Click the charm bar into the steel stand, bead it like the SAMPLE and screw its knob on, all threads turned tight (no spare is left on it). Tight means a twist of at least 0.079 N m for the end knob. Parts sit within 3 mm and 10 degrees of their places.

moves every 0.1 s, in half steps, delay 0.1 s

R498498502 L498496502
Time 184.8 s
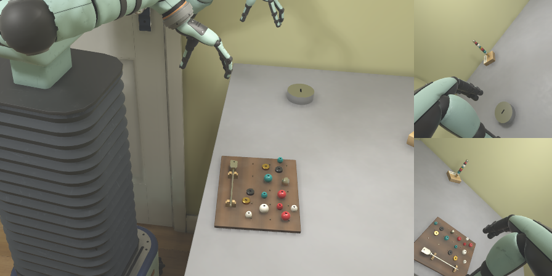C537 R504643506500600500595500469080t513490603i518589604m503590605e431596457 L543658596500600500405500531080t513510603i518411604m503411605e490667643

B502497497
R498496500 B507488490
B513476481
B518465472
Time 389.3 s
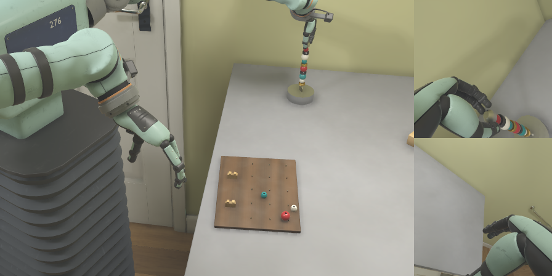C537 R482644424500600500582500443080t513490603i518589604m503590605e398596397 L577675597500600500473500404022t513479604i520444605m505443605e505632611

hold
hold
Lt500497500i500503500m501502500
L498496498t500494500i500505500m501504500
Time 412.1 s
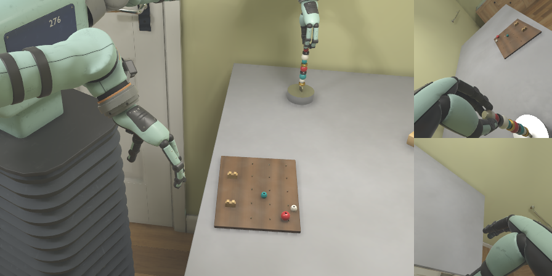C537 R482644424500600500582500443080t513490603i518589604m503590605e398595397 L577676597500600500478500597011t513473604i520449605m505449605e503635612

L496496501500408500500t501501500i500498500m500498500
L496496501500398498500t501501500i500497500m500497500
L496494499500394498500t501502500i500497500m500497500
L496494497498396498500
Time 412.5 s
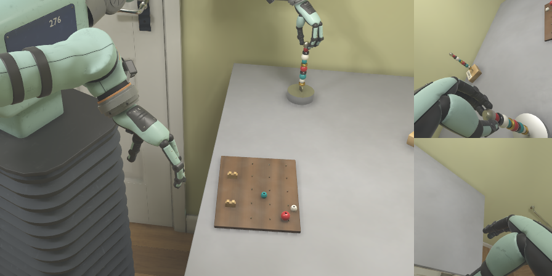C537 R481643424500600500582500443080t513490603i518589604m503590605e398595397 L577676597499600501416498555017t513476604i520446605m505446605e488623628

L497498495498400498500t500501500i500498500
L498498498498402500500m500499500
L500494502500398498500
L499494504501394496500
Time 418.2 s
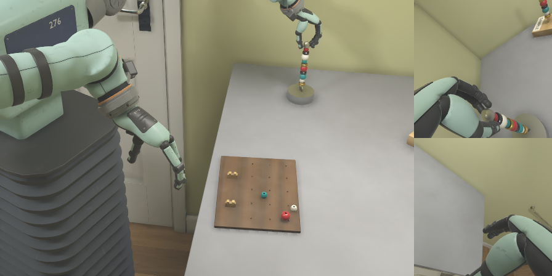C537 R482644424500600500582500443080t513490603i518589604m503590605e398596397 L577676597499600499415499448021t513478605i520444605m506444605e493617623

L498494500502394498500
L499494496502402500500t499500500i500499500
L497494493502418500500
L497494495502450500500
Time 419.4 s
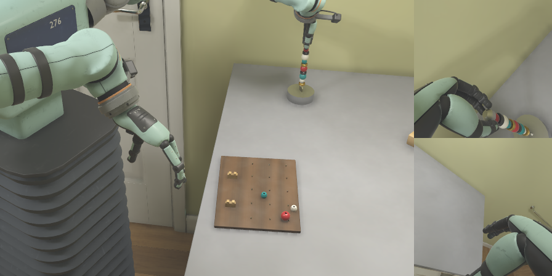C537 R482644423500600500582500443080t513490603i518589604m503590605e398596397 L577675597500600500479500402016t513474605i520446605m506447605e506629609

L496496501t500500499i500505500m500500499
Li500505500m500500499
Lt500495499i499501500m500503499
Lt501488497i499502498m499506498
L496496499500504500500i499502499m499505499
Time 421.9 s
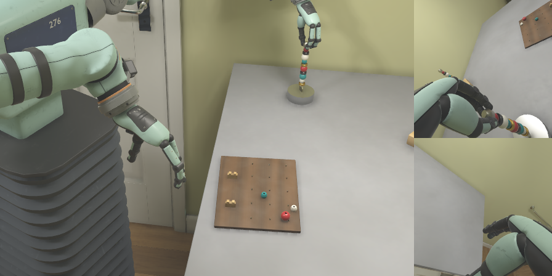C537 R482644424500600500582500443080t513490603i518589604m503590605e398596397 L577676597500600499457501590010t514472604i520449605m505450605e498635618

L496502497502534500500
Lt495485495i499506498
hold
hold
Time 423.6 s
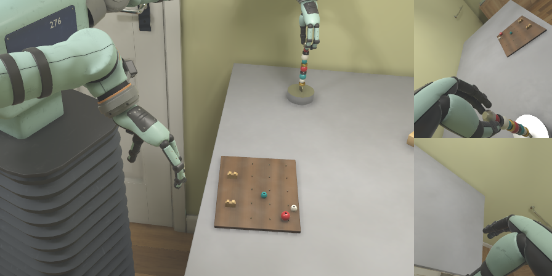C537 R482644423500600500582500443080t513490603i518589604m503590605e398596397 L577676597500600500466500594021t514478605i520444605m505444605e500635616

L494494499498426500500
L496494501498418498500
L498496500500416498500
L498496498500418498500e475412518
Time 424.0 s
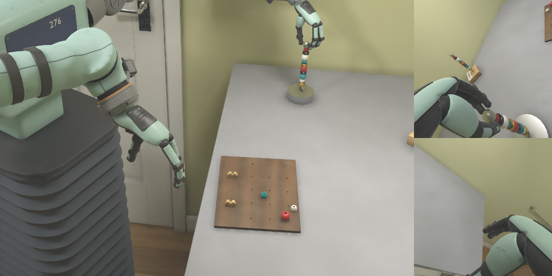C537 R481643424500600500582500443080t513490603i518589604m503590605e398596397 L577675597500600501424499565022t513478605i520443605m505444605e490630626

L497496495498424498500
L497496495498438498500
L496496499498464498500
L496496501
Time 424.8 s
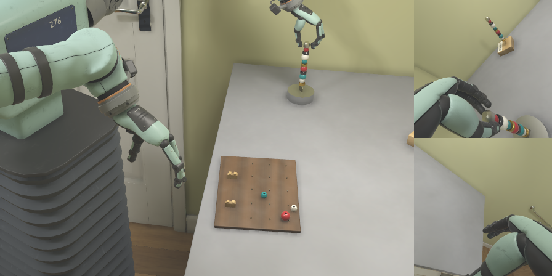C537 R482643424500600500582500443080t513490603i518589604m503590605e398596397 L577676597501600500401501516022t513478605i520443605m505444605e488609625

hold
hold
L496494499
hold
hold
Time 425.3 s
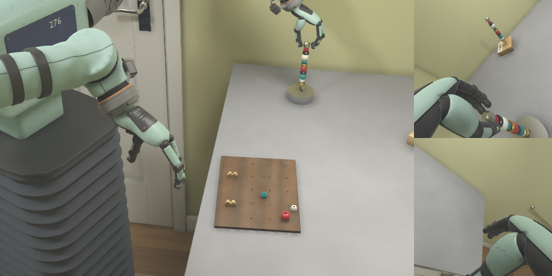C537 R482644424500600500582500443080t513490603i518589604m503590605e398596397 L577675597501600500401501517022t513478605i520443605m505444605e488609625

hold
Lt499494500i500504501m500504501
hold
Lt500494500i500505500m500505500
Lt500500499i500507500m500506500
Li500507499m500502499
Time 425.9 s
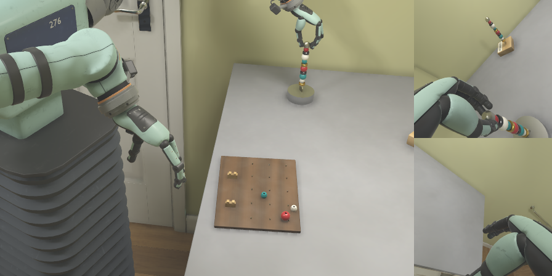C537 R482644424500600500582500443080t513490603i518589604m503590605e398596397 L577675596501600500401501517014t513475605i520448606m505448606e488609625

Li500507499m500501499
Li500506500
Lt501494499i499502499m500504499
Lt501489498i498504498m500507498
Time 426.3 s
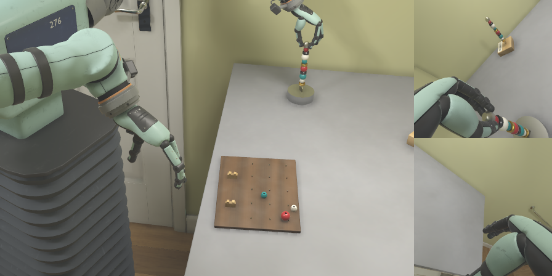C537 R482644424500600500582500443080t513490603i518589604m503590605e398596397 L577675596501600500401501517013t513476604i521453606m505449605e488609625

Lt501488497
L494498501500514500500i499505498
L496502499500538500500
L496502499500554500500m499507497
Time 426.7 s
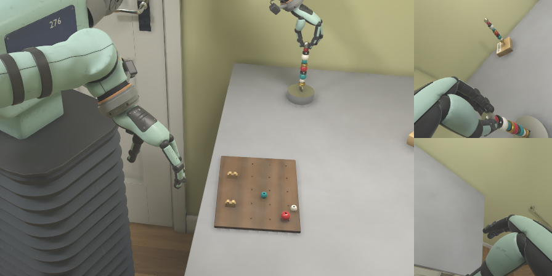C537 R482644423500600500582500443080t513490603i518589604m503590605e398596397 L577676596501600500403500525010t513474604i520453606m506449606e488614627

L496502501500560500500t500489497i499506498
L498502500500560500500t499487496i498506497m500508497
L498502500500560500500t497487496i498508497
L496502499500560500500i498507497
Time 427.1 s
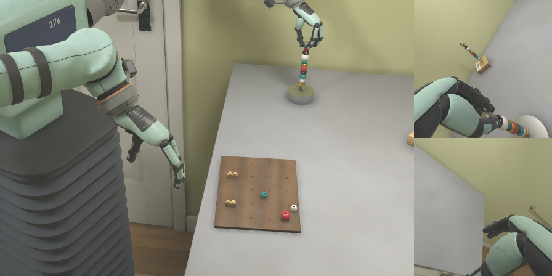C537 R482644424500600500582500443080t513490603i518589604m503590605e398596397 L577676597501600500423501564008t517473604i520453605m505451605e490629626

L496502499502560500500t494487495
L496502499502560500500
L498500502500560500500
L500500502500548500500t492489496i499505498
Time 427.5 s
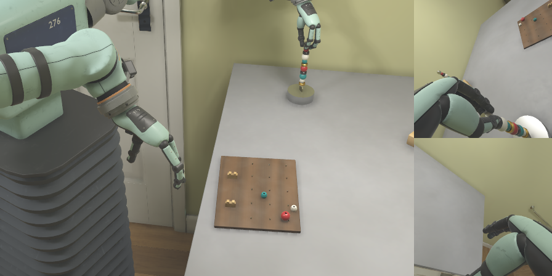C537 R481644423500600500582500443080t513490603i518589604m503590605e398596397 L577676596501600500460501592004t517471603i519457604m506450606e499635617

Li500501500m499509496
L498498500502506502500t499491497i500502499m499508496
hold
Lt499491497
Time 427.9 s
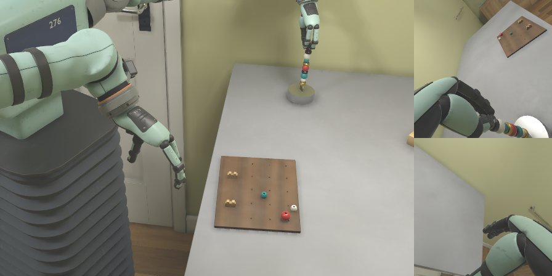C537 R482644423500600500582500443080t513490603i518589604m503590605e398596397 L577676596500600499475501597001t515469602i519459603m505451605e502635613

hold
Lt498491497
Lt498494499i500499501m500505498
L498494500t497502501i501492502m500499500
L498492502t497509502i501487502m500493500
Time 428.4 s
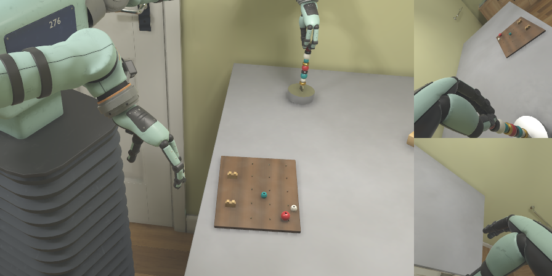C537 R482644423500600500582500443080t513490603i518589604m503590605e398596397 L577676596500600499475501597001t516468603i519458604m506451605e502635613

L498492502t497510501i500487501m500493500
Lt496510501m500494500
Lt497506500
L496494499t499502500i500498500
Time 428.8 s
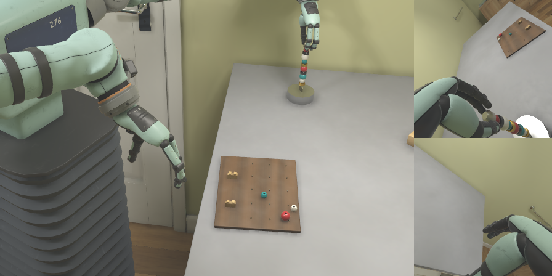C537 R482644424500600500582500443080t513490603i518589604m503590605e398596397 L577676597500600499475500597023t512480605i520444605m506443605e502635613

Lt500499500
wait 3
Lt500499500
hold
L498496500
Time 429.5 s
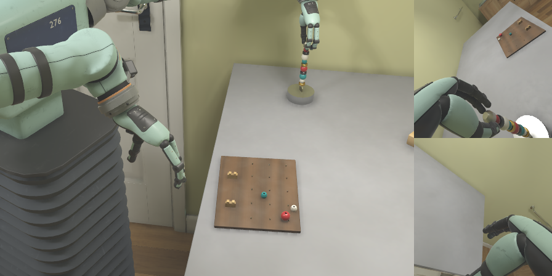C537 R482644424500600500582500443080t513490603i518589604m503590605e398596397 L577676597500600500475500597023t512478605i520443605m506443605e502635613

hold
hold
L496496499500470498500m500501500
L496496499500440498500
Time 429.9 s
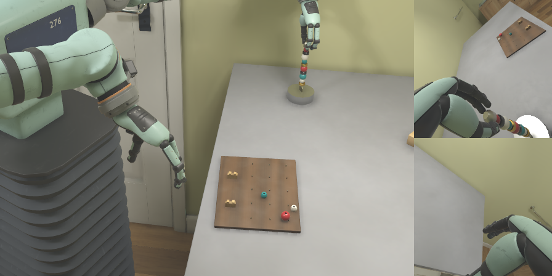C537 R482644423500600500582500443080t513490603i518589604m503590605e398596397 L577676597500600500472500596022t513478605i520443605m506443605e502635613

L494496501500426500500
L494496501500418500500
L496496499500414498500
L499494496498416498500
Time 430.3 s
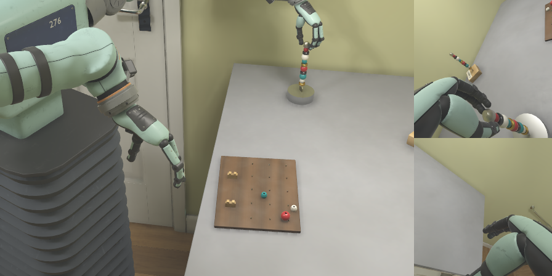C537 R481643424500600500582500443080t513490603i518589604m503590605e398596397 L577676597499600501418499557022t512478605i520443605m506444605e489624627

L497496495498426498500e495402493
L496496497498438498500
L496496497498464498500
hold
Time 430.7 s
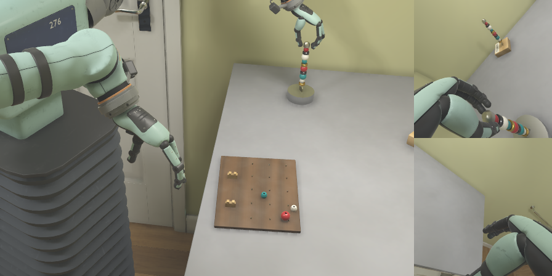C537 R482644423500600500582500443080t513490603i518589604m503590605e398596397 L577675596500600500401500516022t512478605i520443605m506444605e489607625

L495496503500498500500
hold
hold
hold
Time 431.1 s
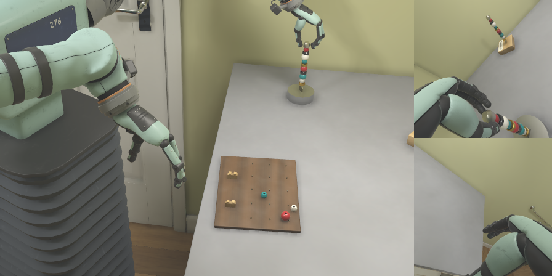C537 R482643424500600500582500443080t513490603i518589604m503590605e398596397 L577676597500600500401500515022t512478605i520443605m506444605e489607625

hold
L496494497
hold
L494496499
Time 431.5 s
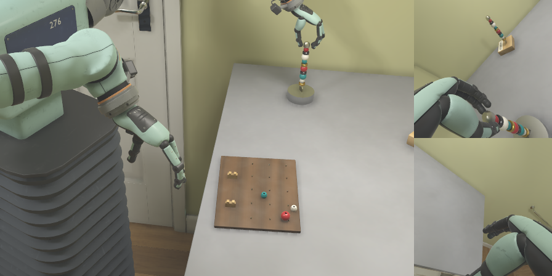C537 R482644423500600500582500443080t513490603i518589604m503590605e398596397 L577675596500600500401500515022t512478605i520443605m506444605e489607625

hold
hold
Lt500497500i500502500m500503500
Lt500495500i500504500m500505500
Lt500495500i500504500m500505500
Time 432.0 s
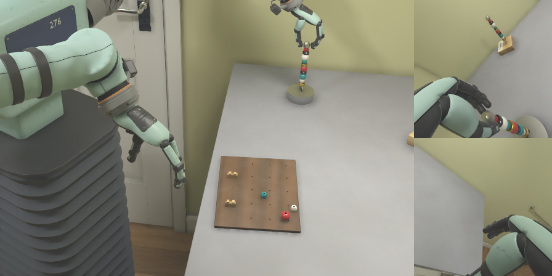C537 R482644424500600500582500443080t513490603i518589604m503590605e398596397 L577675596500600500401500515020t513477605i520444605m506445605e489607624

Lt500495500i500504500m500505500
Lt500500499i500504500m500501500
Li500504500m500500499
Li500505500
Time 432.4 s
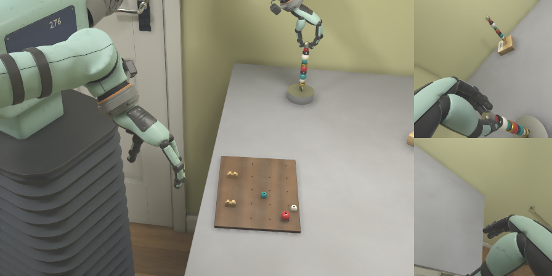C537 R482644424500600500582500443080t513490603i518589604m503590605e398596397 L577675596500600500401500515014t513475604i520450605m506447606e489607624

Li500505500
Lt500501500i500505500
Lt500497499i500501499m500502499
Lt501492498i499502498m499504498
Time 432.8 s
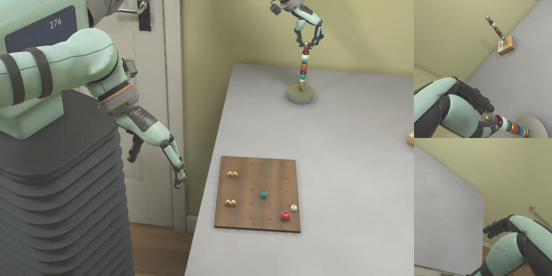C537 R482644424500600500582500443080t513490603i518589604m503590605e398596397 L577675596500600500401500515013t513476604i520453606m506447605e489607624

Lt501493499m499504499
L496496501500504500500t501493499i499503499
L496498499500526500500t500492498i499504499m500504499
L496502499500548500500
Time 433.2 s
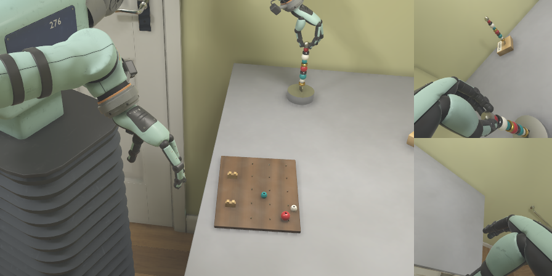C537 R482644423500600500582500443080t513490603i518589604m503590605e398596397 L577676596500600500402500520011t513474604i520452605m505448605e489608625

L498502502500558500500t500491497i499505498m500505498
L498502502500560500500t500490497i499505498
L498502500498560500500t498488497i499506498m500506498
L498502500500560500500
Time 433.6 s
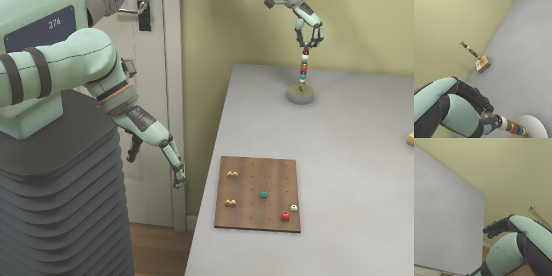C537 R482643424500600500582500443080t513490603i518589604m503590605e398596397 L577676596500600500423500564008t516473604i520453605m505450604e489626627

L498500500500560500500t495489497
L498500500500560500500
L498502500500560500500
L498502500500556500500t493491497i500502499m500506497
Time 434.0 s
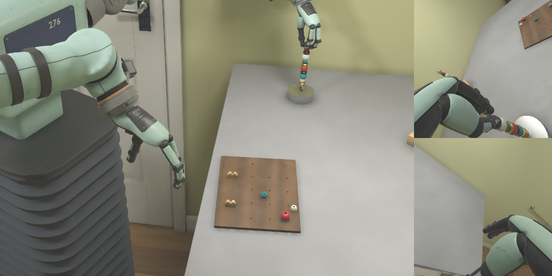C537 R482644423500600500582500443080t513490603i518589604m503590605e398596397 L577676596501600499459501591004t516470603i519457604m505449605e497634619

L498500500502536500500t494490496i500502499m500509496
hold
Lt500491497i499503500m500507498
L498498500
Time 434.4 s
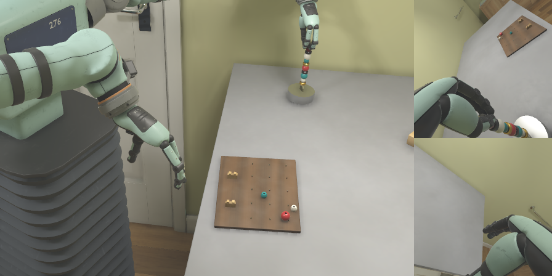C537 R482644423500600500582500443080t513490603i518589604m503590605e398596397 L577676596501600500474501597001t514468603i519458603m506450605e501635614

hold
L500498500t498496498i500498500m499504498
L500494500t497504500i501491501m499498499
Lt497510501i501489501m500494500
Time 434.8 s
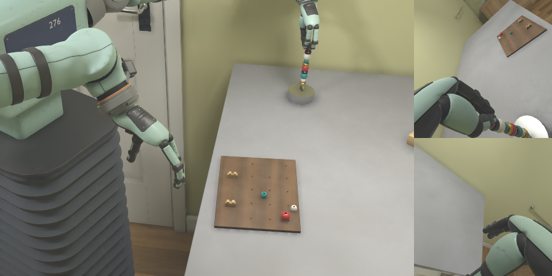C537 R482644423500600500582500443080t513490603i518589604m503590605e398596397 L577676596501600500474500597004t516469603i519456604m505449605e502635614

L498492502t497510501i501487501m500493500
L496492501t497509502
Lt497505501m500498500
L496494497t499501500
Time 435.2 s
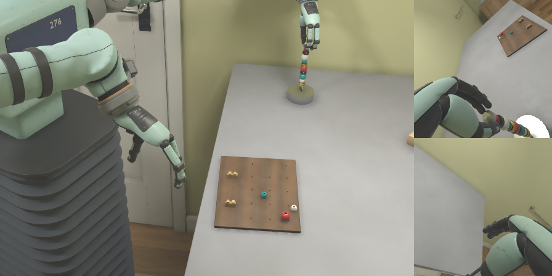C537 R482644424500600500582500443080t513490603i518589604m503590605e398596397 L577676597500600500474500597024t512480605i520444605m505443605e501635614

Lt500499500
L496496499t501498500
hold
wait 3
L496496501
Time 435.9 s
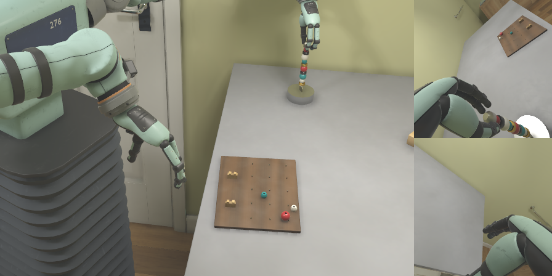C537 R482644424500600500582500443080t513490603i518589604m503590605e398596397 L577676596500600500474500597023t513479605i520443605m505443605e501635614

hold
hold
hold
L496480497t500506500i500494500m500494500
L496464497500498500500t500511500i500489500m500489500
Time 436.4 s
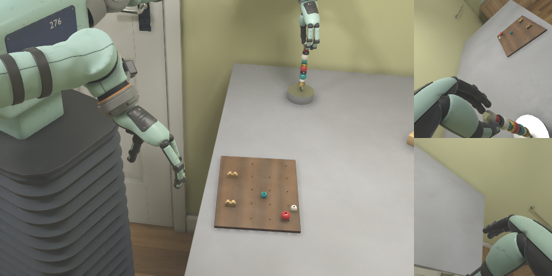C537 R482644424500600500582500443080t513490603i518589604m503590605e398596397 L577675597500600500474500597023t513479605i520443605m505443605e501634614

L484454497500492500500t500513500i500488500m500487500
L470450495500484500500
L457458493498478500500i500496500m500496500
L445470489498472500500
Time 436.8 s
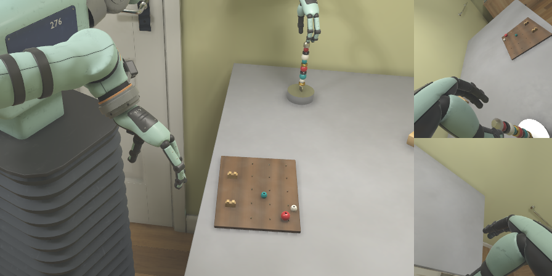C537 R482644423500600500582500443080t513490603i518589604m503590605e398596397 L573666596500600500465500594048t513491605i520431605m505430605e494627623

L442476484500470502500
L442478482498470502500
L444480485498468500500
L445478487500470500500
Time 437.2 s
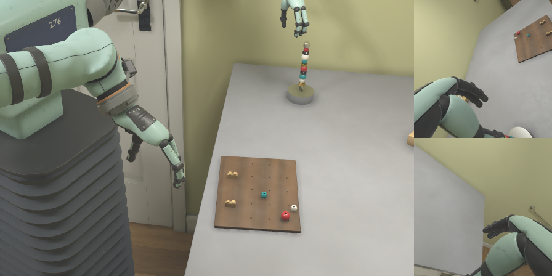C537 R481643424500600500582500443080t513490603i518589604m503590605e398596397 L563662593500600500447500585050t513492605i520430605m505429605e482621631

L453480490498476500500
L465484492498482502500
L481490495500490502500
L492494499
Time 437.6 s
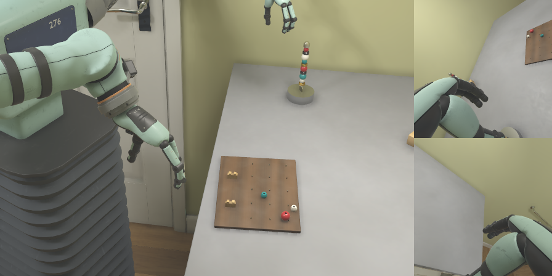C537 R482644424500600500582500443080t513490603i518589604m503590605e398596397 L553658591501600500432501573050t513492605i520430605m505429605e472622637

hold
hold
hold
hold
